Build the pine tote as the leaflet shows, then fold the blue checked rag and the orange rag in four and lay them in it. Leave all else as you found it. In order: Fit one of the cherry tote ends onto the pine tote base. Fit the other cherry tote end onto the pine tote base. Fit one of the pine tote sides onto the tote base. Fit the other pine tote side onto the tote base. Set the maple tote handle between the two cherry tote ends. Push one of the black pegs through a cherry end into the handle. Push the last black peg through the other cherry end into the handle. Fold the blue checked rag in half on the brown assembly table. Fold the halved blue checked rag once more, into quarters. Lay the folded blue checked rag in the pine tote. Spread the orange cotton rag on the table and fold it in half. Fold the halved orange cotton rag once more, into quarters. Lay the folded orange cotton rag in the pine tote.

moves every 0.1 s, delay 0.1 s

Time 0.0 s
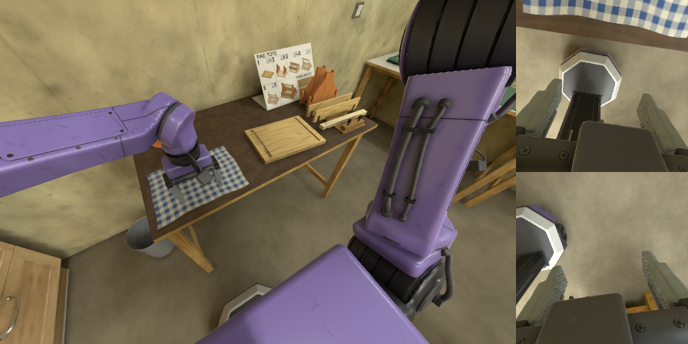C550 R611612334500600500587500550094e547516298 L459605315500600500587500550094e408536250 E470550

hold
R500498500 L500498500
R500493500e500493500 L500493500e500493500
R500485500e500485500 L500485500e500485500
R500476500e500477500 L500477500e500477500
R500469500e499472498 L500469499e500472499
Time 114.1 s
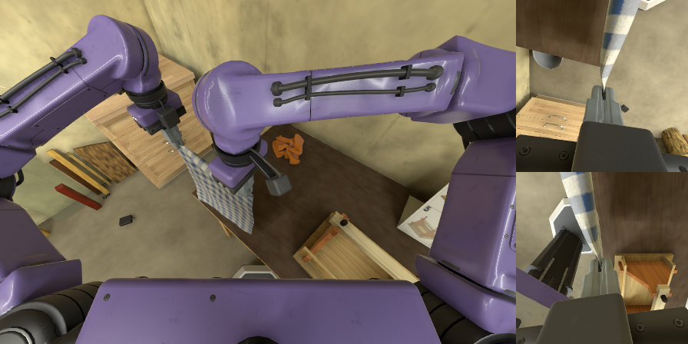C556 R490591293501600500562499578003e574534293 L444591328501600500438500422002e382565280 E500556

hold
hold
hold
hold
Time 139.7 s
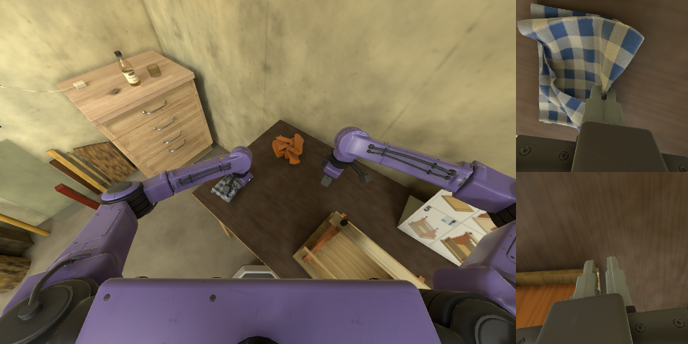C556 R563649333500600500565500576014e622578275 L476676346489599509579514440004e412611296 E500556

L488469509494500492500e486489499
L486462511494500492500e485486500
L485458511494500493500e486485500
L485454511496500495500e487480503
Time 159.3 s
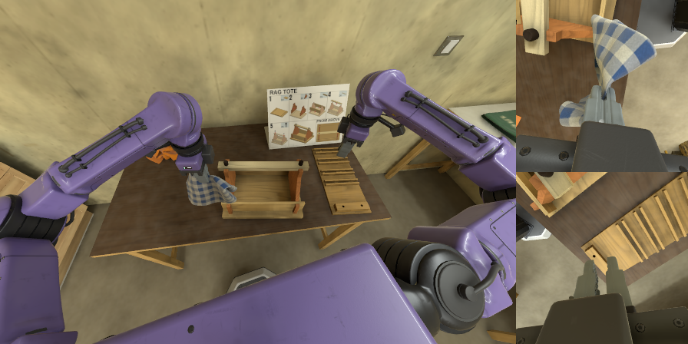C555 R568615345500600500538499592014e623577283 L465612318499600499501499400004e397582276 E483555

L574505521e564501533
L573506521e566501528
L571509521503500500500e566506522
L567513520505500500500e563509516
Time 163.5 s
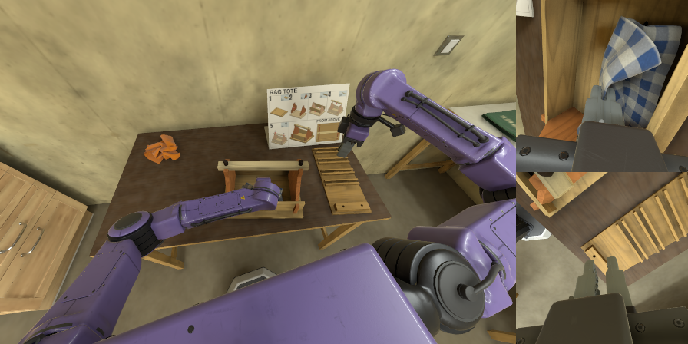C555 R568614345500600500538500592014e623577284 L503662340499578562500562422004e424615278 E483555

L500517529507500499500
L499518529504500500500
L499517528
L499516526
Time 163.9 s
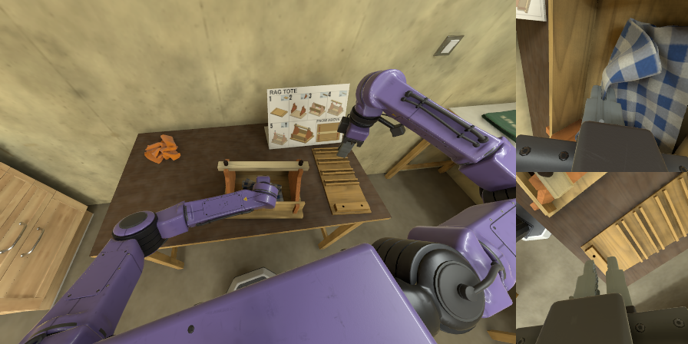C555 R568615345500600500538500592014e623577284 L502668349499574567500567426004e427615279 E483555

L500515524501500500500e512501501
L499514521
L500512518502500500500
L499508513
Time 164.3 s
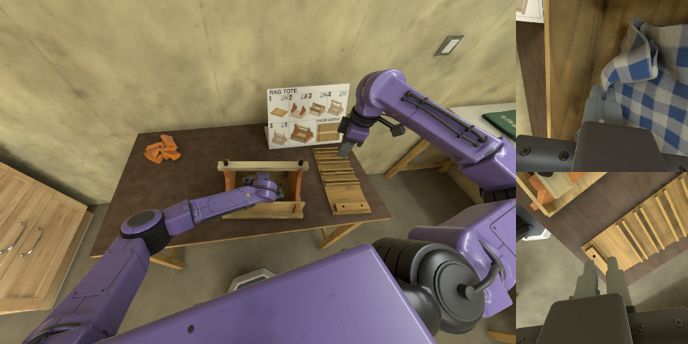C555 R568615345500600500538500592014e623577283 L502672355499574567500567426004e430615279 E483555

hold
hold
L500500500500500499500
hold
hold
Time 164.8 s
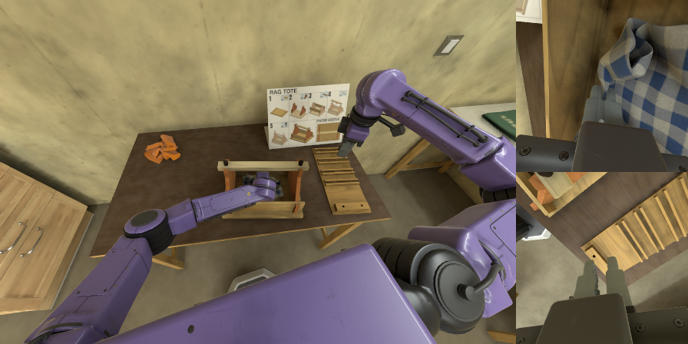C555 R568614345500600500538500592014e623577284 L502674358499573568500568427004e432615279 E483555

L500499500500500500514
L500498500
hold
L500498500
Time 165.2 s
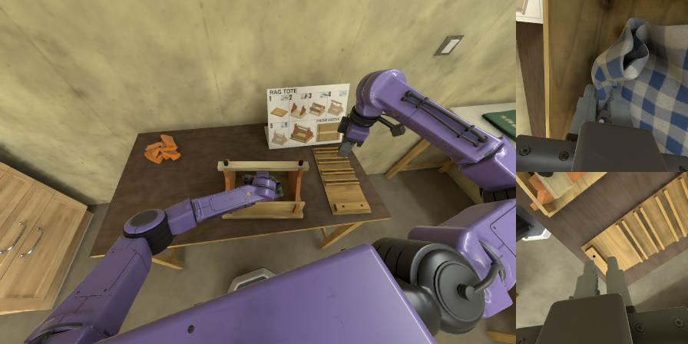C555 R568614345500600500538500592014e623577284 L502674358499573568501568427018e432615279 E483555

L500497501503500500500
L500494503506500500500
L500490505511500500500
L500485506514500500500
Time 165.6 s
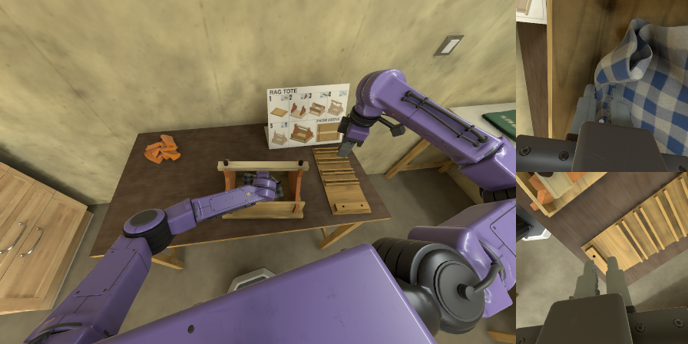C555 R568614345500600500538500592014e623577283 L502672358499571571501571429018e431614280 E483555

L500482502516500500500e493491504
L500479496515500500500e492485507
L500480484508500500500e489482508
L499482473500500500496
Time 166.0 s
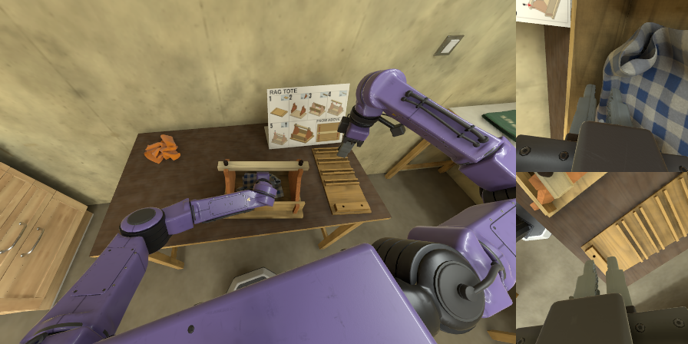C555 R568614345500600500538500592014e623577284 L503667359499558581501581442018e429611281 E483555

L499484463491500500500
L500483459485500500500
L500480457480500500500
L501477458476500500500e490493501
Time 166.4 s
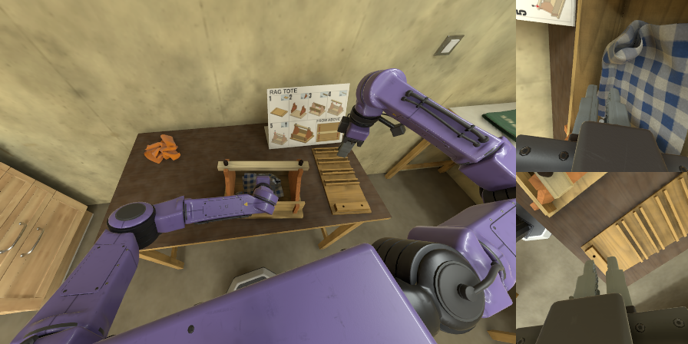C555 R568614345500600500538500592014e623577284 L502662350500563578501578437014e425608282 E483555

L500473463474500501500e494492502
L500469470473500501500e499489504
L500466477473500500500e503484507
L500464482473500500500e507480509
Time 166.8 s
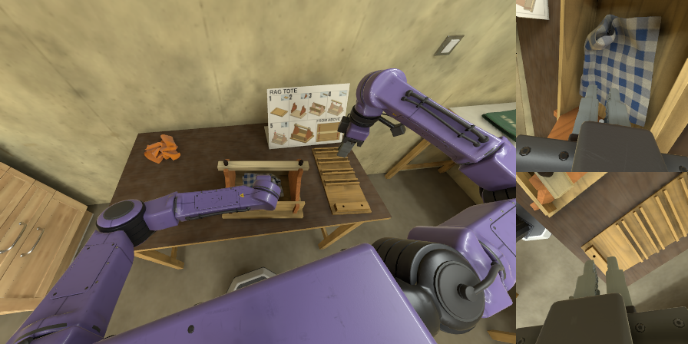C555 R568614345500600500538500592014e623577284 L502654338499580560501560420014e422606282 E483555

L501460485473500500500e510476510
L501456486473500500500e512472511
L501450489477500500500e512467511
L501448492481501500500e511465510
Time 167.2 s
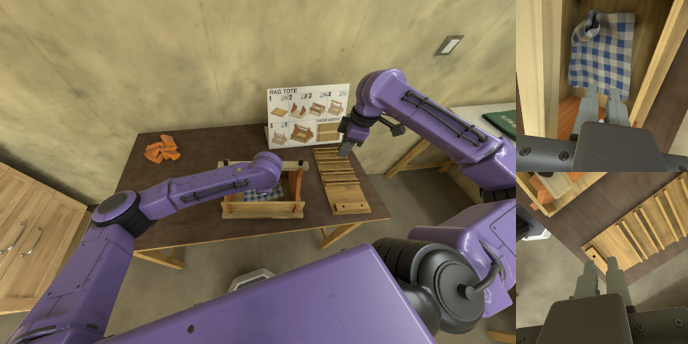C555 R568614345500600500538500592014e623577283 L502641332499595532501532405014e425597286 E483555

L501454497487501500500e510469508
L501464499
L501478500496500500500
hold
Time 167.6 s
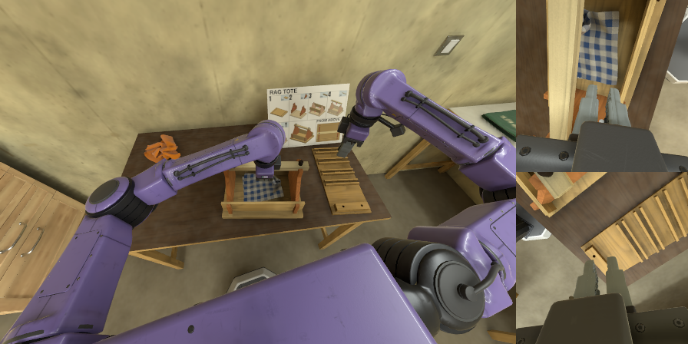C555 R568614345500600500538500592014e622577284 L503627331500598519501519402014e427588288 E483555

hold
hold
hold
L503507499500500499493
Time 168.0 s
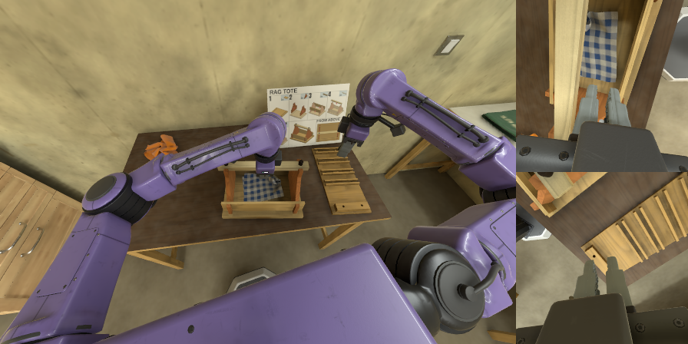C555 R568614345500600500538500592014e623577284 L503625331499598518501518402014e428587288 E483555

L506515499501500500500
L512529498503500500500e508520498
L516539499506500500500e511526497
L517547500510500500500e508533494
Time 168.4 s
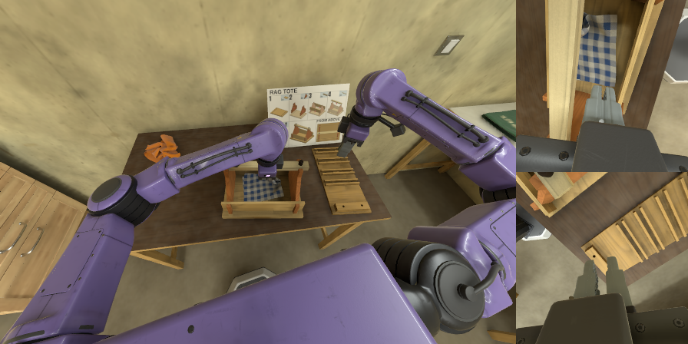C555 R568614345500600500538500592014e623577284 L506632331499598520501520402003e430591288 E483555

L517550503515500500500e506532493
L515551506519500500500e504531492
L515550508521500499500e504529491
L513546512521501499500e506525492
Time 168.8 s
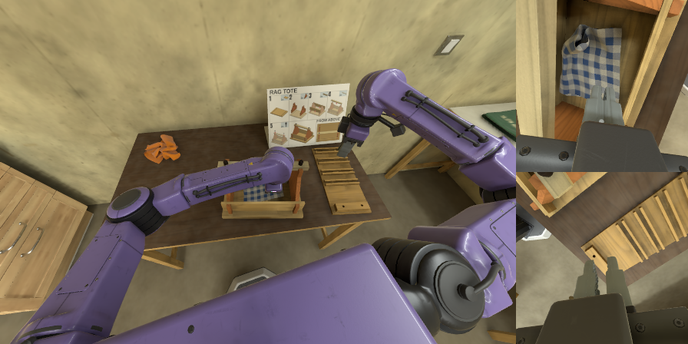C555 R568614345500600500538500592014e623577284 L511648332499593536501536407003e432601285 E483555

L512541515519501499500e508521493
L510536519516501500500
L509531521513500500500
L508527522510500500500
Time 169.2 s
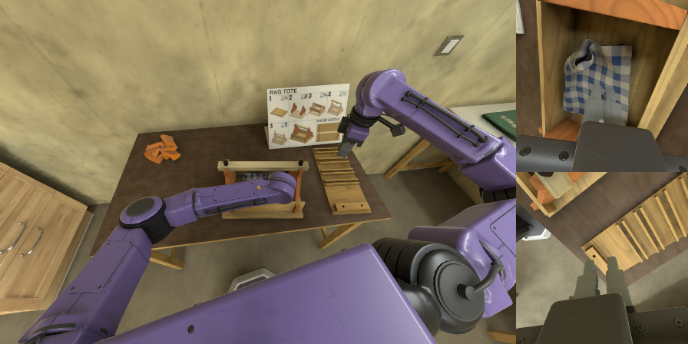C555 R568614345500600500538500592014e623577284 L514660338499585552501552415003e435607284 E483555

L506525521507500500500
L505522519e512507497
L504519518501500499500
L503515519502500499500
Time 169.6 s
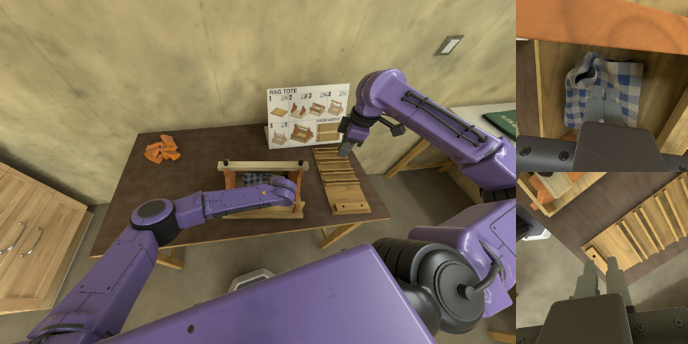C555 R568614345500600500538500592014e622577284 L516668344499582557501557418003e439608283 E483555

L503511520504500499500
L504507521508501500500
L505505521510501500500
L505504521512500500500
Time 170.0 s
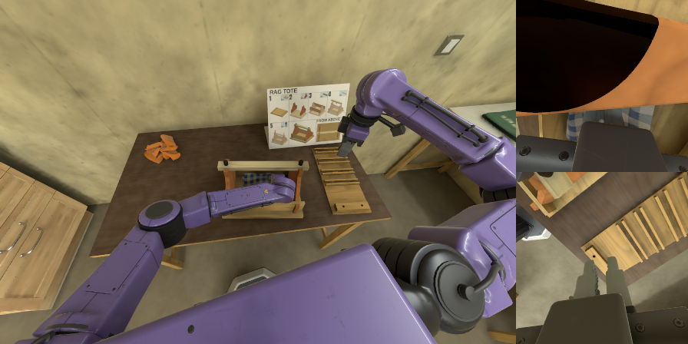C555 R568614345500600500538500592014e623577284 L517671349499579561501561421003e442609283 E483555

L505505521512500500500
L505506519512500500500e513505496
L504507518512500500500
L504508516512500500500
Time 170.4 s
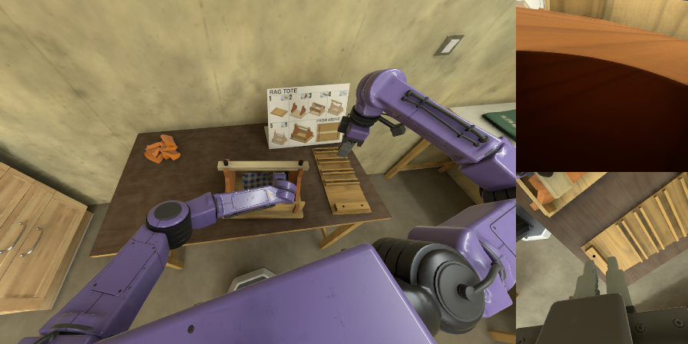C555 R568614345500600500538500592014e622577284 L519673357499570571501571430003e447609282 E483555

L503507516512500500500
L503500511510500500500
L502492507508500499500
L501484502506500499500
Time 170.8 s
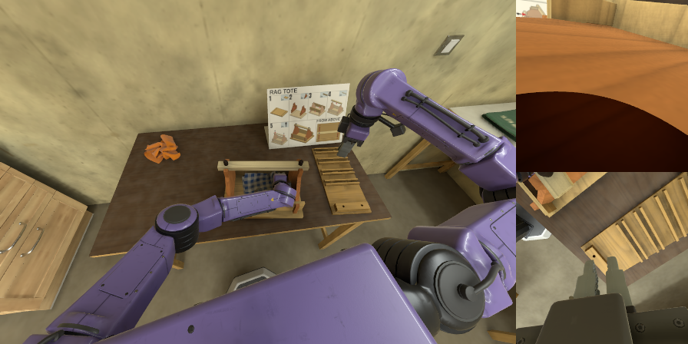C555 R568614345500600500538500592014e622577284 L520673361499561579501579439003e451610281 E483555

L499480499505500500500
L496478491e485496504
L494478483500500500500e478498503
L491479474498500500500e471500502
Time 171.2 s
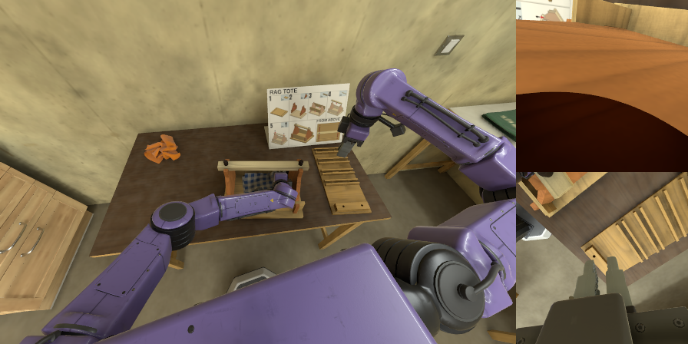C555 R568614345500600500538500592014e622577284 L519668360499558581501581442003e448609282 E483555

L489479468495500500500e470500502
L487480463491500500500e470499502
L486480461486500500500e471498501
L485479460481500500500e473497500
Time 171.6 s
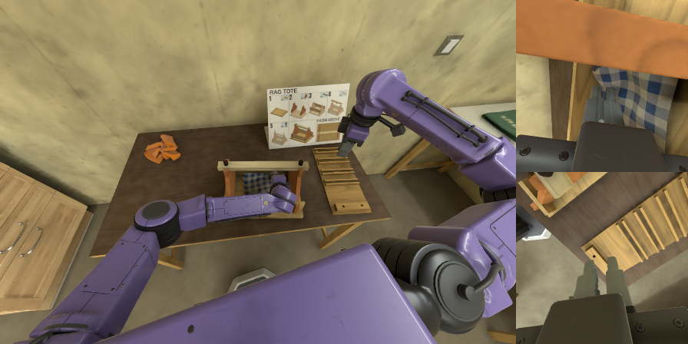C555 R568614345500600500538500592014e623577284 L516661348500565576501576435003e437609283 E483555

L484476461477500500500e476496500
L485473466475500500500e482494501
L486470473474500501500
L488467479473500501500
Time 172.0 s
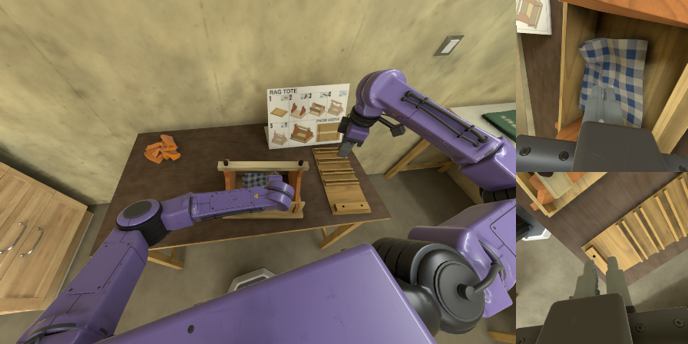C555 R568614345500600500538500592014e623577284 L511653337500581558501558419003e430607283 E483555

L489465483473500501500
L489462485473500500500e501479508
L489458487474500500500e501476508
L487453490478500500500e500472508
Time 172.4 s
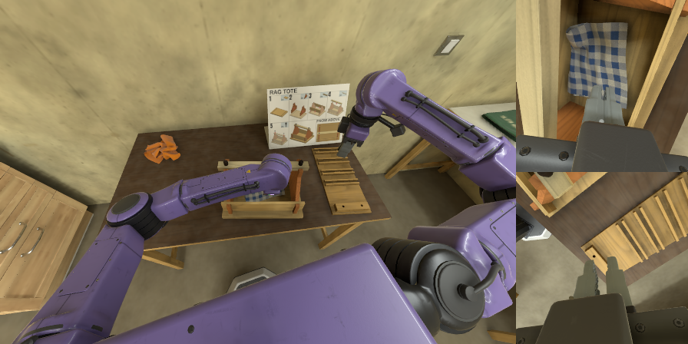C555 R568614345500600500538500592014e622577283 L507642332500594534501534406003e429601285 E483555

L486451494483500500500e498468508
L487456497488500500500e497472506
L490466500
L494479500
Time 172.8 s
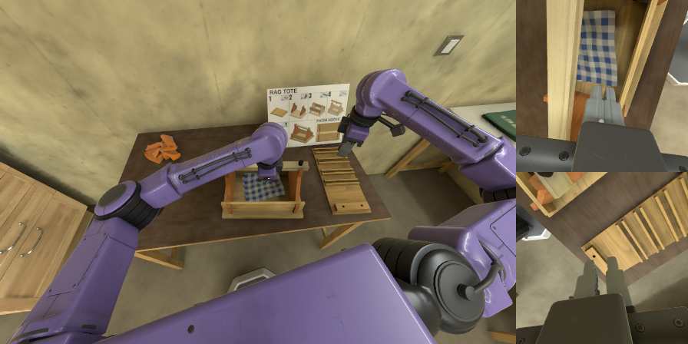C555 R568614345500600500538500592014e623577284 L503628331500598519501519402003e429592287 E483555

hold
hold
hold
hold
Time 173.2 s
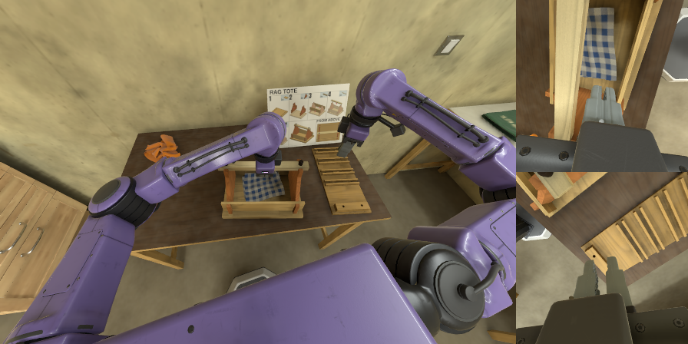C555 R568614345500600500538500592014e623577284 L503625331500598518501518402003e428590288 E483555

L497494499
L492488497499500500500
L478485492
L464485486498500500500e463491493
L448486480498500500500e451494488
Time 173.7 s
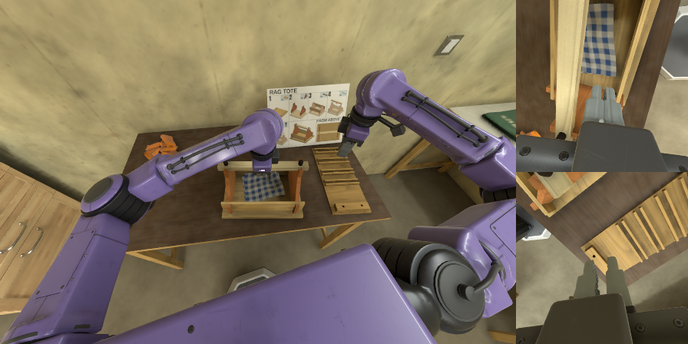C555 R568614345500600500538500592014e622577283 L498621329500599517501517401003e423587287 E483555

L439487477497500500500e443495482
L434486475497500500500e441495477
L432486474496500500500e440491472
L432486474496500501500e441492467
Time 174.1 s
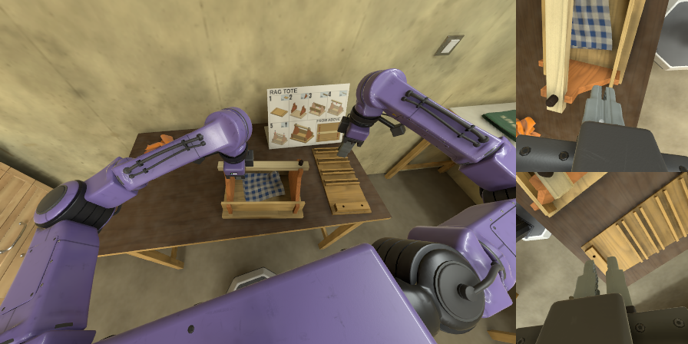C555 R568614345500600500538500592014e623577283 L479617322500599515501515401003e405586281 E483555

L432486474496500501500e444492463
L432486473496500501500e447491459
L432487473496500501500e451491456
L432487473496500501500e454491452
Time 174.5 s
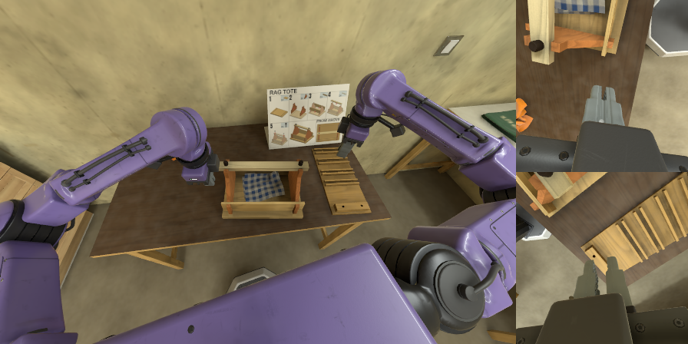C555 R568615345500600500538500592014e623577283 L458613314500599511501511401003e388584268 E483555

L432486474496500500500e456492447
L432486474496500500500e461493445
L432486474496500500500e465492442
L432486474496500501500e470493442
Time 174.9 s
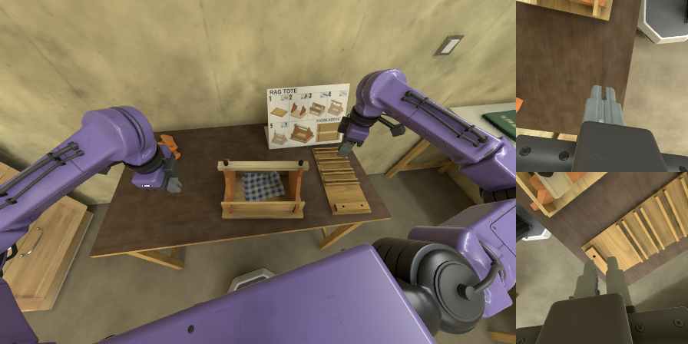C555 R568614345500600500538500592014e623577284 L437608306501600508501508400003e375582251 E483555

L431486474496500501500e475492441
L432486473496500501500
L432486474496500501500
L432486474
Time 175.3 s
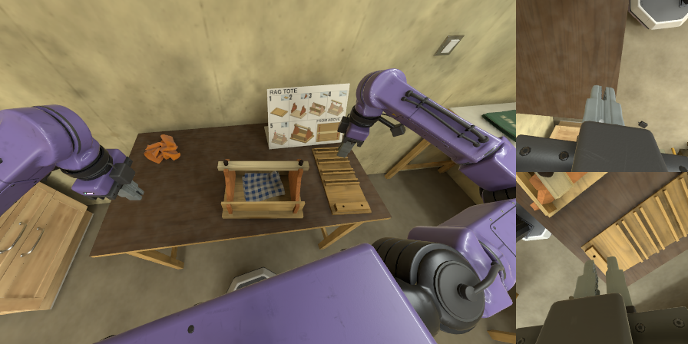C555 R568614345500600500538500592014e623577284 L416604297500600505501505400003e368579233 E483555

L433486474497500500500
L437487476497500500500
L444489478497500500500
L458498484497500501500
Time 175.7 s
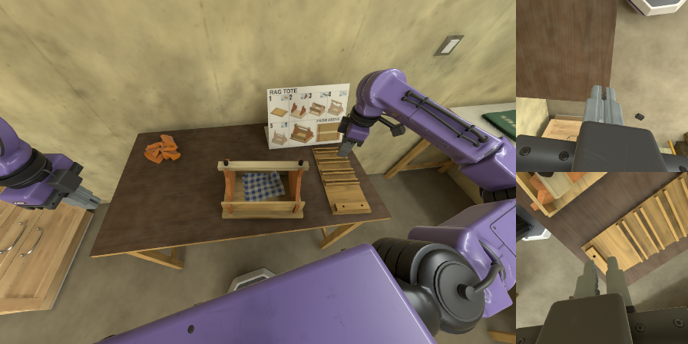C555 R568614345500600500538500592014e623577284 L396600290501600502501502400003e366577217 E483555

L472505490
L486508495
L494505498
L498502499
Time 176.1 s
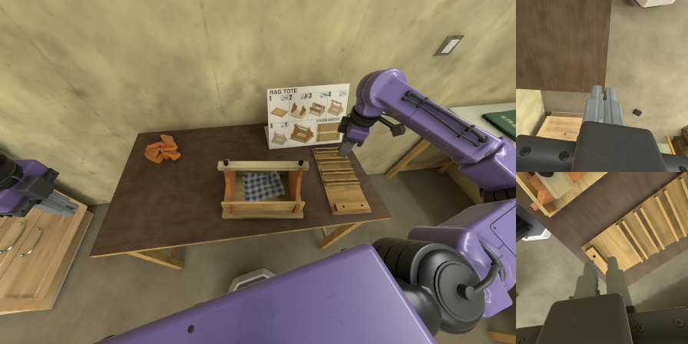C555 R568614345500600500538500592014e623577284 L389601287500600500501500400003e366577213 E483555

hold
hold
B500500503
B500500511
B500500524
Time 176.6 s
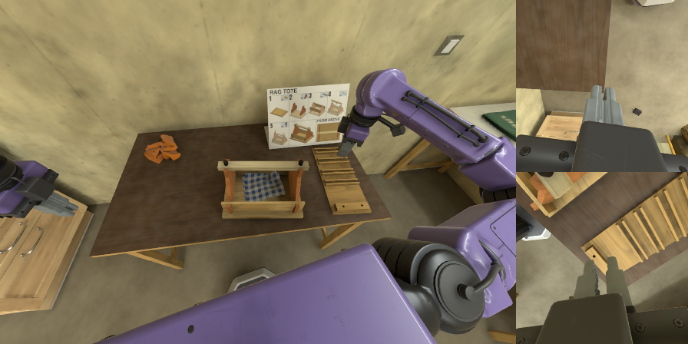C555 R568614345500600500538500592014e622577284 L389601287500600500501500400003e366577211 E483555

R499500500 L499500499 B500500538
R498499500 B500500550
B500500560
R498499500 L499500499 B500500568
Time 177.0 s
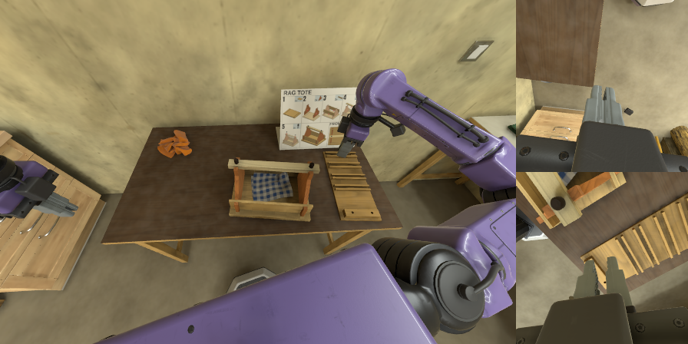C555 R568614345500600500538500592014e621577286 L389601287500600500501500400003e366577209 E483555

R499500500 L499500499 B500500575
R499500500 B500500580
B500500583
B500500583
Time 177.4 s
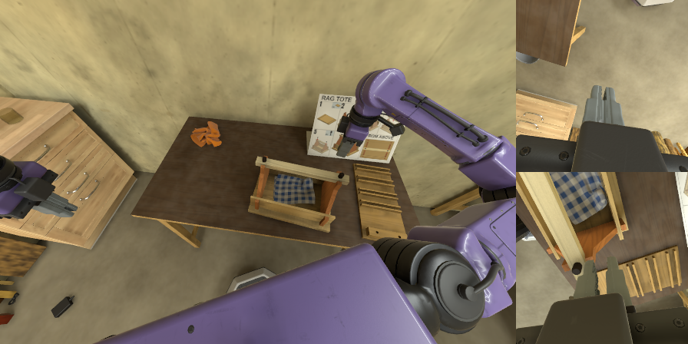C555 R567614345500600500538500592014e620577287 L389601287500600500501500400003e366577208 E483555

L500500499 B500500581
B500500577
B500500570
R501500500 B500500562
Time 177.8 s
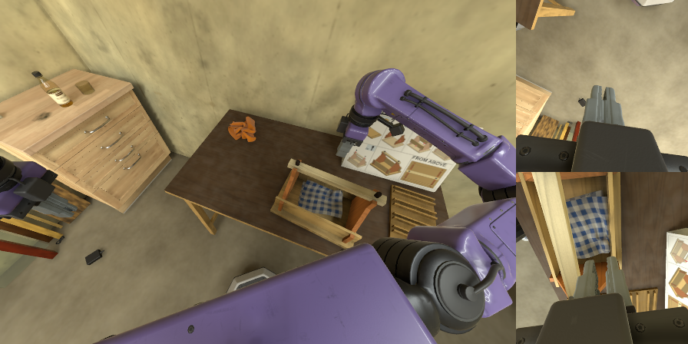C555 R567614345500600500538500592014e621577287 L389602287500600500501500400003e367577208 E483555

B500500552
L501500501 B500500541
R501500500 B500500528
R502500499 B500500515
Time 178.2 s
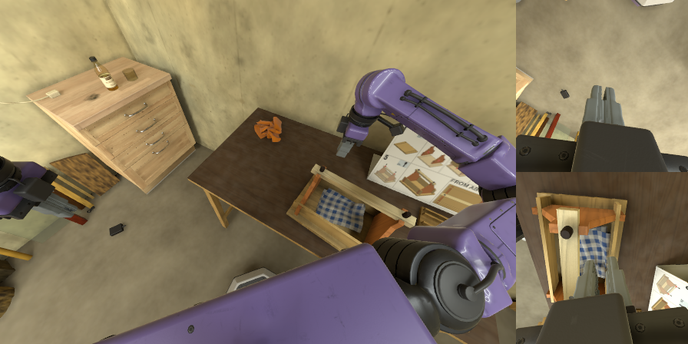C555 R568614345500600500538500592014e622577285 L389602287500600500501500400003e367577211 E483555

R503500499 L502499501
hold
L501499501
R500500500
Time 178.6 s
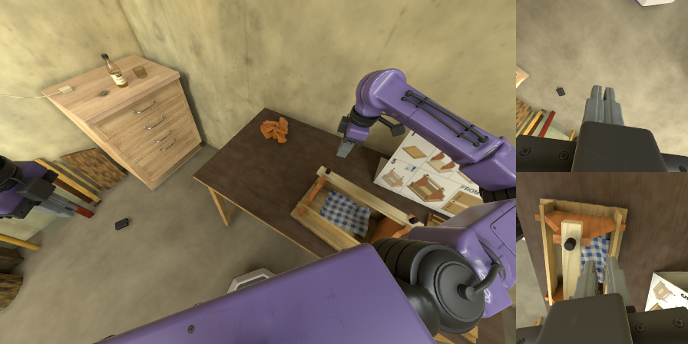C555 R568614345500600500538500592014e623577284 L389601287500600500501500400003e366577212 E483555

hold
hold
hold
hold
